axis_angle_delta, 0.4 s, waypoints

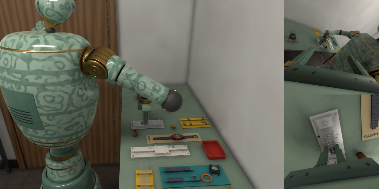R 340 -304 831, 0 1 -100, -88 -48 0, 23. L 350 212 1220, -12 -95 -30, -92 -1 39, 110. Base. Camera -622 -736 1499, 82 38 -43, 43 -90 0

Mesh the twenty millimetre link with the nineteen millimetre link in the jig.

right position: 1.0 -2.4 2.8; rotation: -0.85 -0.53 -0.01 3.4; gripper: 2.6
left position: 0.0 0.0 0.0
